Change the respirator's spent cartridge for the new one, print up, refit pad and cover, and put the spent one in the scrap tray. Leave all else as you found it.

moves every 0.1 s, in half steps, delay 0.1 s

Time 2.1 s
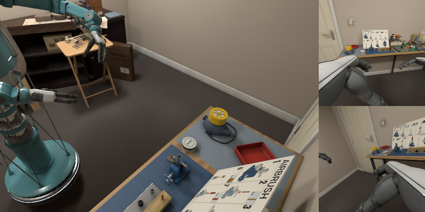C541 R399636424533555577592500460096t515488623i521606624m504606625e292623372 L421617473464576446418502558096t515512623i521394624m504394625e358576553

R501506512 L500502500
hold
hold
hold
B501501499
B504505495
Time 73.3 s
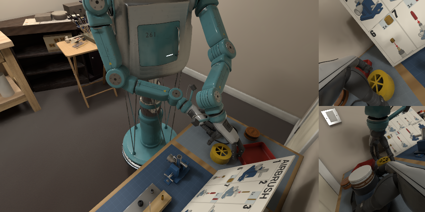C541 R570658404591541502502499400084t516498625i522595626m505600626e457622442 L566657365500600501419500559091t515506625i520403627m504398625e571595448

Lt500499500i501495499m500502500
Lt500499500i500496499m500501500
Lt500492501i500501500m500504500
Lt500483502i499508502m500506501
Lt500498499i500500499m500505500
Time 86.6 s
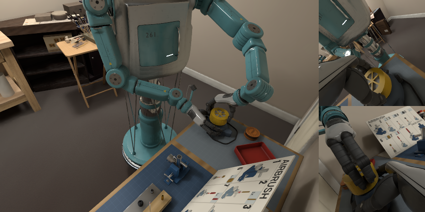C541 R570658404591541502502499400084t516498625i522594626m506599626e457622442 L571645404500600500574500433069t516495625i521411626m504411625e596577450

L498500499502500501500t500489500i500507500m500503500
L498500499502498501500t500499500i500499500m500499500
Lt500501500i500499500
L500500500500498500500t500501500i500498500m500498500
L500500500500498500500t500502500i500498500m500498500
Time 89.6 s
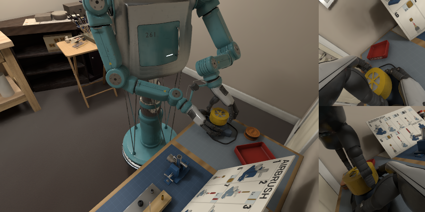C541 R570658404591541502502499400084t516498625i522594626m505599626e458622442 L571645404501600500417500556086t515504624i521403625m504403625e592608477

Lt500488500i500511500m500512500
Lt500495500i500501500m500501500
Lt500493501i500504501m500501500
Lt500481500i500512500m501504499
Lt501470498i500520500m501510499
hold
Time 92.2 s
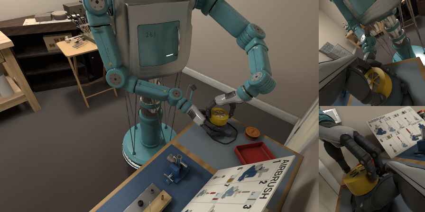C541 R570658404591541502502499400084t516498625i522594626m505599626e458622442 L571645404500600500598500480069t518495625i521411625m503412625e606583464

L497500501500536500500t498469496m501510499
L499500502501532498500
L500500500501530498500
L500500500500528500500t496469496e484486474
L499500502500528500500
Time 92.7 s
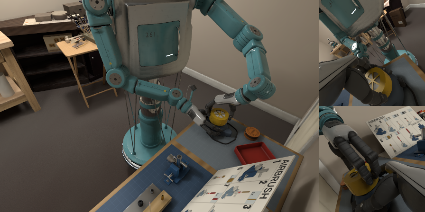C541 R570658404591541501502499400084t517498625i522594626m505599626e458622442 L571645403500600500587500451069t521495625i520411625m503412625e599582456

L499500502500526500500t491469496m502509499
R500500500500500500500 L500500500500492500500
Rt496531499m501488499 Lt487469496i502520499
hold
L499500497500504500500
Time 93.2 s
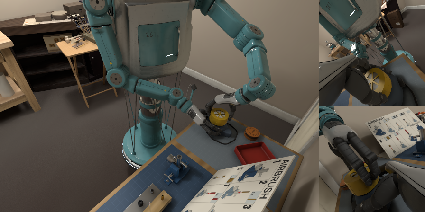C541 R570658404591541500500499400084t517498625i521595626m505600625e458622443 L571645404500600500587500450069t518495625i520411625m503411625e599581455

hold
R502502501500496500500t497518501i499487501m501492500 L498500499500502500500t495482499i501512500m501506500
Rt500503500i500498500m500499500 L498500499500498500500t499497500i500502500m500501500
R500502500500494500500t500499500i500501500m500501500 L499500497500494500500t500501500i500499500m500499500
Rt500498500i500501500m500501500 L501500498500494500500t500501500i500498500m500498500
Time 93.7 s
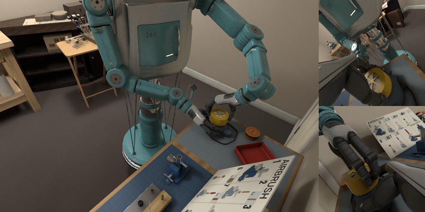C541 R570658404591541500501499400086t517497625i522596626m505601625e458622443 L571645404500600500587500452071t518496625i521410625m504411625e599581455

R500500500500494500500t499498500i500501500m500501500 L500500500500494500500t499501500i500498500m500498500
Rt499498500i500502500m500502500 L500500500500494500500t499502500i499498500m500498500
R503500499500496500500t499493499i500506500m500505501 Lt499508500i500493500m500493500
R503500499500496500500i499507499 L500500500500498500500t498510500i500492500m500492500
R492494498t499495499 L500498500500488500500t498507500i501495500
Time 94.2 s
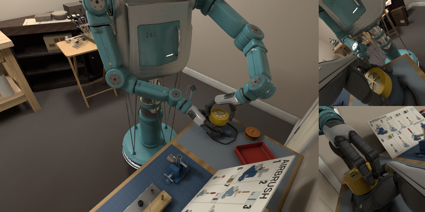C541 R570658404591541504505499400096t516492624i522602625m505605625e457622441 L571645403500600500590500456083t518502625i520404625m504405625e600581456

R474478498t499498499 L502488501500464500500t498502500
R457464501m500499500 L502476501500442500500t499499500
R445454502 L500468500500424500500e556494568
R441446502501500503500t500499500e428494466 L503466499501414503500e557490573
R439436505500500509500e431486459 L512472499503410508500e549490576
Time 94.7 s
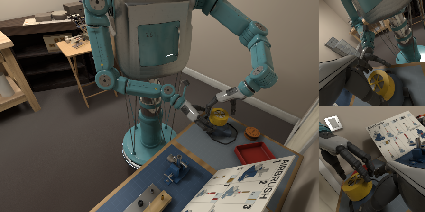C541 R560650404591542504505499400096t515488623i521605624m505606626e446623438 L571640403500600500600500502090t516506625i521401625m504401625e609581466

R439428514500502518500e443482463 L522482495504412515500
R439422523500504527500e461482467 L538490492505420522500
R445424526498504530500e481486471 L547500490505426530500
R456436525500504527500e498490477 L552506490505428531500
R471454517499504520500 L552508490505430531500
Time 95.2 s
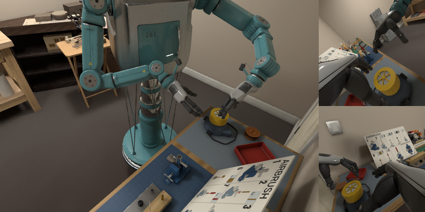C541 R544631409581559502503499400096t515488623i521605624m505606626e433619429 L579637401481598499569514571090t516506625i521401625m504401625e618580484

R487478509499502511500 L551506492503430530500
L551506492504430529500
L549506491505430530500
R501500498 L547508492505432530500
L543506495503438526500
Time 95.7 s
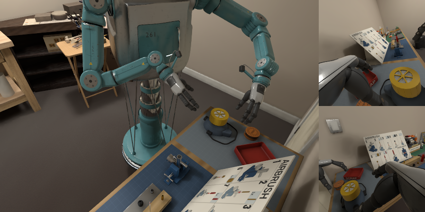C541 R541627411576565501501500400096t515488623i521605624m505606626e434618427 L592638398460590484506521598090t516506625i521401625m504401625e621580497

L537504494501444525500e500504522
L535506493503444526500e487534527
L539510493505440527500e476556530
L544518493504434529500
L547530492504430529500
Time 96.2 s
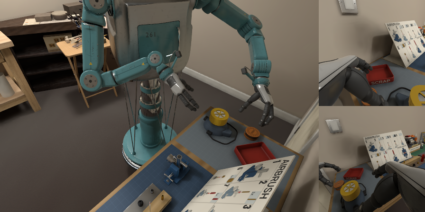C541 R541627410576564501501500400096t515488623i521605624m505606626e434618427 L602639396454580462451512586090t516506625i521401625m504401625e620585504

L541542494504440524500
L527552495503460517500
L513544497503480508500
R500500500 L504522497501492503500
L500506500
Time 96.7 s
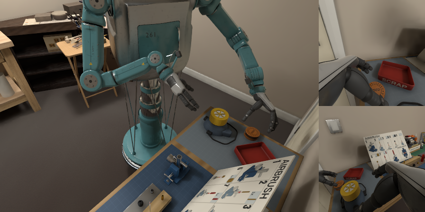C541 R541627410576564501501500400096t515488623i521605624m505606626e434618427 L610650394459574447421500561090t516506625i521401625m504401625e609601506

hold
hold
L496520496t500496500i500505500m501505500
L493540492
L495544493t499496500
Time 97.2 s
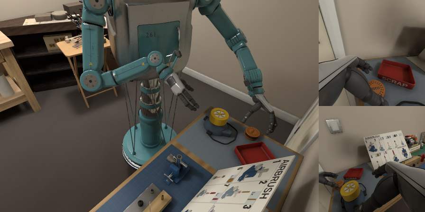C541 R541627411577564501501500400096t515488623i521605624m505606626e434618427 L609653393459574447421500561086t516504625i521404626m504403625e608602506

L497538496t500497500m500501500
L498522499t500491501i500505501m500503500
Lt500499500i500501500m500501500
L500500500i500499500
Lm500499500
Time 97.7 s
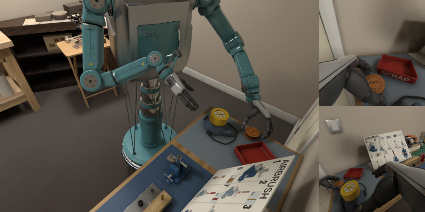C541 R541627410576564501501500400096t515488623i521605624m505606626e434618427 L609659393459574447421500561075t515498625i521408626m504407625e605605503

Lt500500499i500501499m500503500
Lt500494500i500508500m500509500
Lt500489500i500511500m500512500
Lt500488500i500513500m500512500
Lt500490500i500510500m500505500
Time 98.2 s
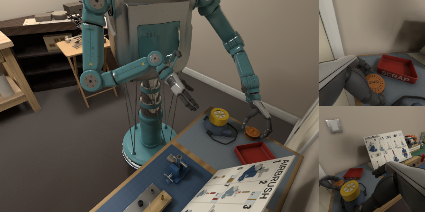C541 R541627410577564501501500400096t515488623i521605624m505606626e434618427 L608659393459574447421500561059t515491625i521417626m504417625e605605503

Lt500492500i500505500m500505500
Lt500499500i500501500m500501500
Lt500493499i500504499m500503499
Lt500487499i500508499m500505499
Lt501485498i500509499
L500496500t501483498i500510499m500508499
L500476500i499511499
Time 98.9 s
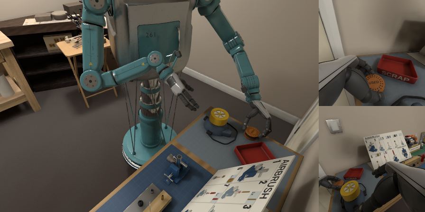C541 R541627410577564501501500400096t515488623i521605624m505606626e434618427 L608659393459574447421500561052t515487624i521421625m504419625e605605503

L499454497
L495444478500504500500
L491446455500510500500
L484466429500516500500
L479490411500518500500
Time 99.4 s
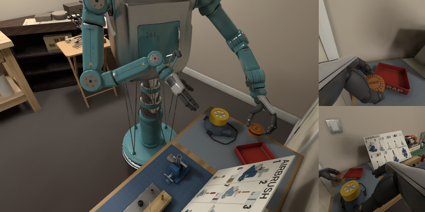C541 R541627410576564501501499400096t515488623i521605624m505606626e434618427 L606647384456574450425500566052t516488624i521422625m504420625e608601496

L478500402500520500500e490474394
L478502404500520500500e484468394
L486508426498514499500e477474412
L489516450498508499500
L496512476500504500500
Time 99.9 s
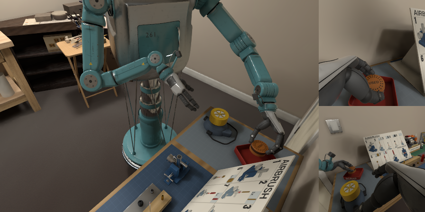C541 R541627410577564501501500400096t515488623i521605624m505606626e434618427 L601649364449574457435500576052t516488624i521422625m504420625e604595475

L499504493
hold
hold
hold
L501522503
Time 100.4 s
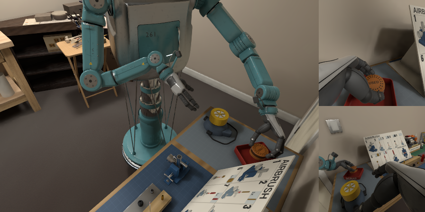C541 R541627410577564501501500400096t515488623i521605624m505606626e434618427 L601649362448574457436500577052t516488624i521422625m504420625e602594470

L503542504
L502544501
L500532500
L500516500
hold
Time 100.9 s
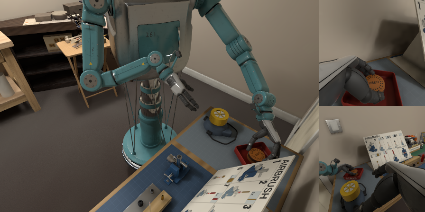C541 R541627410576564501501500400096t515488623i521605624m505606626e434618427 L601658362448574457436500577052t516488624i521422625m504420625e598597468

L500502500
hold
Lt500488499i500508499m500505499
Lt500496500i500503500m500502500
Lt500501500i500499500m500499500
Lt500501500i500498500
Lt500501500i500498500m500498500
Lt500502500i500498500m500497500
Lt500505500i500493500m500494500
Li500493500
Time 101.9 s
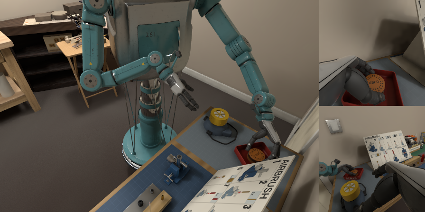C541 R541627410576564501501500400096t515488623i521605624m505606626e434618427 L601658362448574457436500577058t516491625i521419626m504417625e597597467

Lt500502500
hold
L501494498
L501474498
L499448502
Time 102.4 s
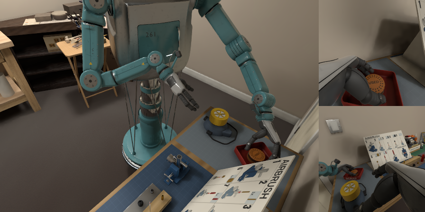C541 R541627410577564501501500400096t515488623i521605624m505606626e434618427 L601657362448574457436500577066t516494625i521413626m504413625e599596468

L496428513
L489422530
L483432556
L474444579
L469452589
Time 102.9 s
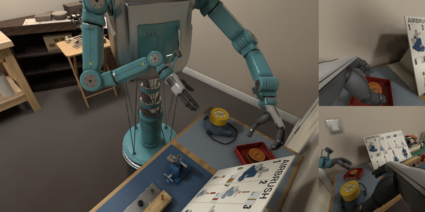C541 R541627410577564501501500400096t515488623i521605624m505606626e434618427 L599639371449575457436500576066t516494625i521413626m504413625e611594485

L469456589
L473464576e528480570
L479474556
L488488530
L496496509
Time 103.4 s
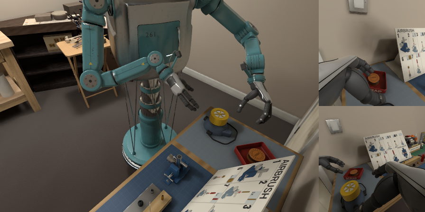C541 R541627411577564501501500400096t515488623i521605624m505606626e434618427 L592630389449574457436500576066t516494625i521413626m504413625e616591500

hold
hold
hold
hold
hold
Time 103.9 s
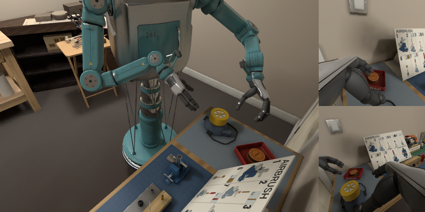C541 R541627410577564501501500400096t515488623i521605624m505606626e434618427 L592630390448574457436500577066t516494625i521413626m504413625e616590501

hold
hold
hold
hold
hold
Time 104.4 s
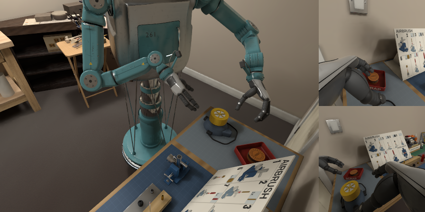C541 R541627410577564501501500400096t515488623i521605624m505606626e434618427 L592630390448574457436500577066t516494625i521413626m504413625e617590501

done
